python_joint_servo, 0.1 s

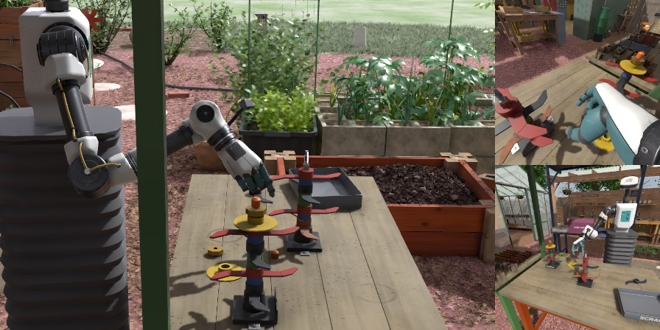R joints 8 32 112 1 -84 89, 491 -435 185, 48 15 -87, 30 -95 0, 31, tips 15 15 124, 15 78 125, 6 44 74, -10 40 66, -21 39 60. Torso joints 448. Base. Camera 190 -2082 788, 15 94 -31, 99 -15 1
arm.servo_j([0.136, 0.561, 1.948, 0.021, -1.465, 1.551])
arm.gripper.move(0.031)
arm.move_thumb(0.015, 0.015, 0.124)
arm.move_index(0.015, 0.078, 0.125)
arm.move_middle(0.006, 0.044, 0.074)
arm.move_ring(-0.010, 0.040, 0.066)
arm.move_little(-0.021, 0.039, 0.060)
torso.move(0.448)
base.move(0.000, 0.000, 0.000)

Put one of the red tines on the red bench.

arm.servo_j([0.318, 0.422, 1.873, -0.028, -1.511, 1.365])
arm.move_middle(0.007, 0.044, 0.074)
arm.move_little(-0.021, 0.039, 0.059)
